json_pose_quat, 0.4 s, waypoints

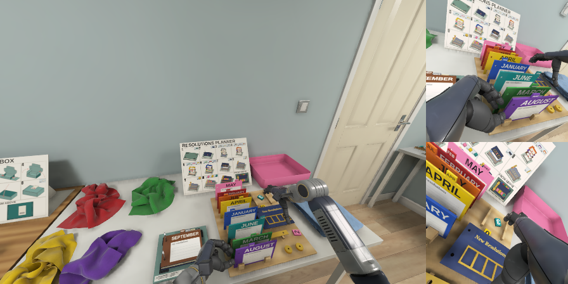R 522 -397 75, 0 0 -100, 100 0 0, 96, tips 15 -36 106, 21 130 107, 4 130 108, -12 131 105, -30 123 86. L 378 -132 78, 1 -83 -56, -100 -1 0, 11, tips 15 -34 124, 23 -60 125, 6 -60 125, -10 -41 66, -21 -40 59. Base. Head -12 24. Camera 123 -21 615, 89 -19 -41, -21 -98 0
{"right": {"position": [0.522, -0.397, 0.075], "rotation": [0.002, -0.707, -0.707, -0.001], "gripper": 0.096, "thumb": [0.015, -0.036, 0.106], "index": [0.021, 0.130, 0.107], "middle": [0.004, 0.130, 0.108], "ring": [-0.012, 0.131, 0.105], "little": [-0.030, 0.123, 0.086]}, "left": {"position": [0.378, -0.132, 0.078], "rotation": [0.330, 0.626, -0.623, 0.333], "gripper": 0.011, "thumb": [0.015, -0.034, 0.124], "index": [0.023, -0.060, 0.125], "middle": [0.006, -0.060, 0.125], "ring": [-0.010, -0.041, 0.066], "little": [-0.021, -0.040, 0.059]}, "base": [0.000, 0.000, 0.000], "head": [-0.210, 0.420]}

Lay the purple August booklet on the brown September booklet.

{"right": {"position": [0.523, -0.397, 0.075], "thumb": [0.015, -0.037, 0.106], "little": [-0.030, 0.125, 0.083]}, "left": {"position": [0.377, -0.151, 0.065], "thumb": [0.014, -0.034, 0.124], "ring": [-0.010, -0.041, 0.065], "little": [-0.022, -0.040, 0.058]}, "head": [-0.210, 0.418]}
